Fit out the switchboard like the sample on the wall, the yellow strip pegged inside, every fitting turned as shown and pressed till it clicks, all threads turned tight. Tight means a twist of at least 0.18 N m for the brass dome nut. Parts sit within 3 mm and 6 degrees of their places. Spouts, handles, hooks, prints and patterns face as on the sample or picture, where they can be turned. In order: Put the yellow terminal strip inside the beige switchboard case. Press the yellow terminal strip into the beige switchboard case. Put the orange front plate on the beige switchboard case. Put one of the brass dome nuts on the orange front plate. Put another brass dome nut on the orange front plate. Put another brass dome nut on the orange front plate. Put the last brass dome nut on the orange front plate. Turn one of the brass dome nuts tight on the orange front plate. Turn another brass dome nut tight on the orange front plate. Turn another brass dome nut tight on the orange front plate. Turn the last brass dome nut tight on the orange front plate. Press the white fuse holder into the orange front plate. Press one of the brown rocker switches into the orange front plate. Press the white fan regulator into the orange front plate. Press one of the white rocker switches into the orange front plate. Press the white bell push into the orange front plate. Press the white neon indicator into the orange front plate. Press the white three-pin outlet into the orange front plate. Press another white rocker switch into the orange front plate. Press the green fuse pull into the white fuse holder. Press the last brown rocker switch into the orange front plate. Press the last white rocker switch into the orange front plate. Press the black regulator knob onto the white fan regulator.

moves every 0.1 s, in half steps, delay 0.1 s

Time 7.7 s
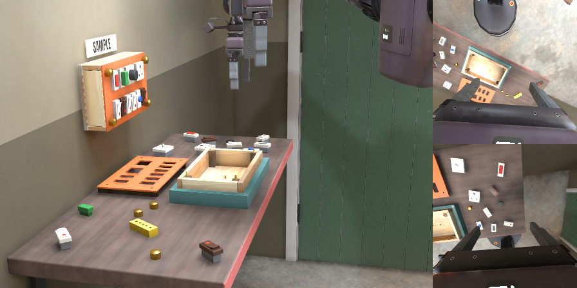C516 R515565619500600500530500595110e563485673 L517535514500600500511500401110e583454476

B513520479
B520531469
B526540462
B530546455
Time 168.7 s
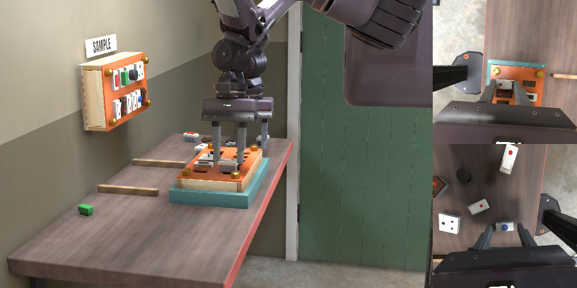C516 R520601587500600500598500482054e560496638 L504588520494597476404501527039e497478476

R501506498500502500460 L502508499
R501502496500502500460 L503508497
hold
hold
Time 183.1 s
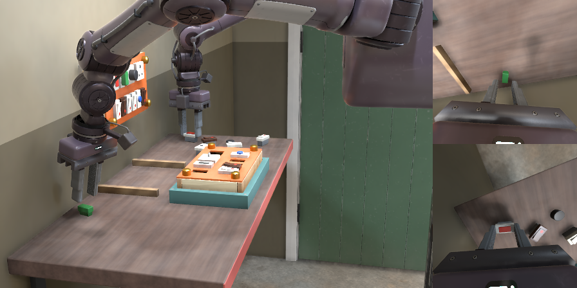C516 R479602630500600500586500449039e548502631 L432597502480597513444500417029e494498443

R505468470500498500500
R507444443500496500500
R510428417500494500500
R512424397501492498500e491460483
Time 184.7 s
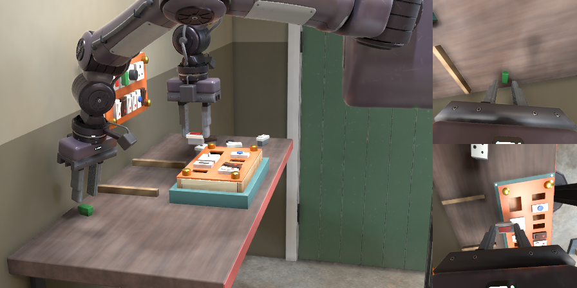C516 R486581546501600501595500469039e529485600 L432598502480597513444500417029e493498443

R511512414498494499500e476516432
R510516440498496499500
R507516464
R504510487
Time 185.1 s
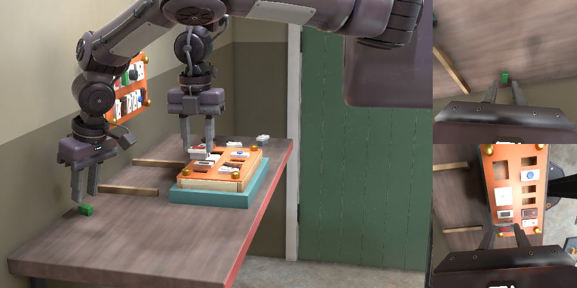C516 R488583526501600500596499473039e524487586 L432598501480597513444500417029e493498443

R502504499
hold
hold
hold
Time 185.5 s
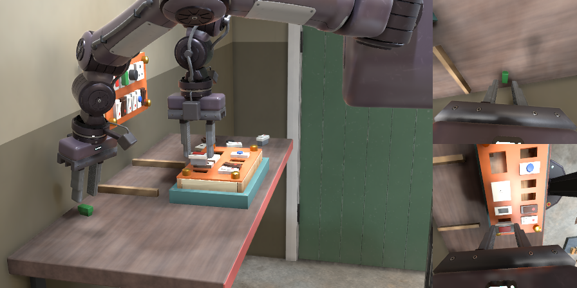C516 R488585524501600500596499473039e523489584 L432598502480597513444500417029e493498443

hold
R503498503
hold
R503498503
R503498503
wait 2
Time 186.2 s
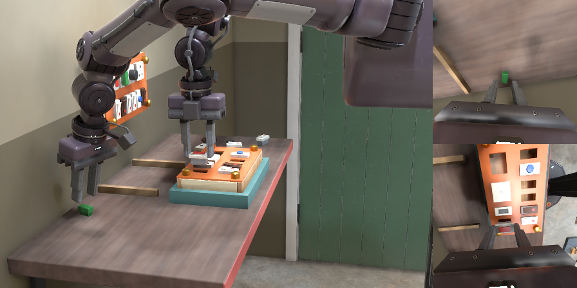C516 R489585524501600500596499473039e523489585 L432598502480597513444500417029e493498443

R502502501502498501500
R502506501
R504512501
R504514501
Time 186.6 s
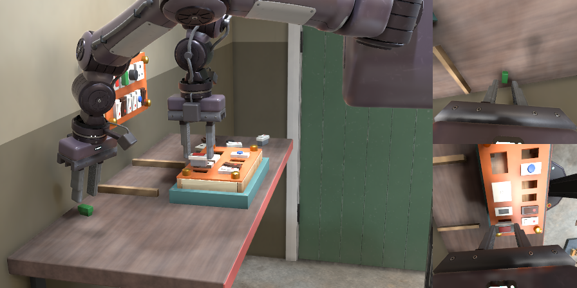C516 R488586524500600500597500474039e523489584 L432598502480597513444500417029e493498443

R504512501
R503510503
R503510503
R502506501
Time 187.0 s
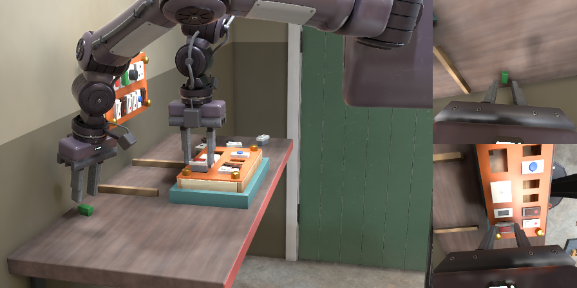C516 R489589524501600500597500474039e523491584 L432598502480597513444500417029e493498443

R502502501
hold
hold
R504504501
R504508501
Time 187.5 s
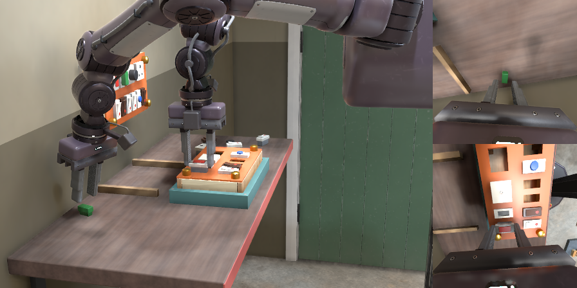C516 R488590524500600500597500474039e522491583 L432598502480597513444500417029e493498443

R504514501
R502520501
R502522501
R504524501
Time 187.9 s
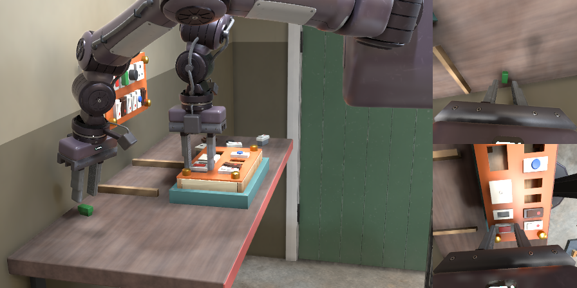C516 R489592524500600501597500474039e522493583 L432597502480597513444500417029e493498443

R504524501
R502528501
hold
hold
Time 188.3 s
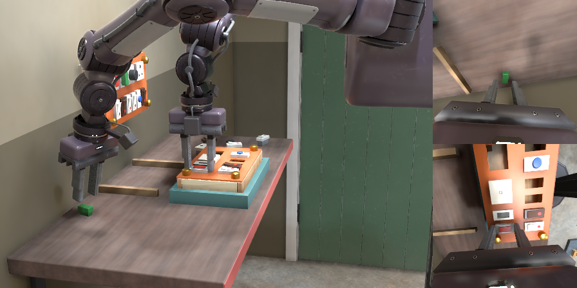C516 R489593524500600500597500474039e522494583 L433597502480597513444500417029e493498444

R504514501
R504502501500500500510
R504500501
hold
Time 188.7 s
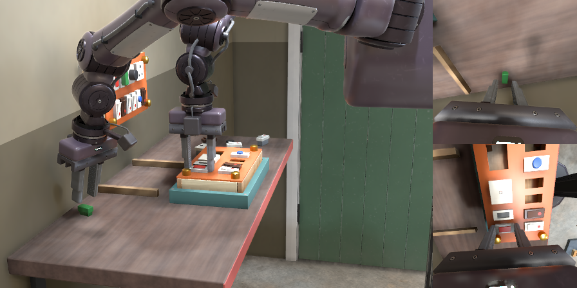C516 R489593524500600500597500474039e522494584 L432598502480597513444500417029e493498444

hold
hold
hold
hold
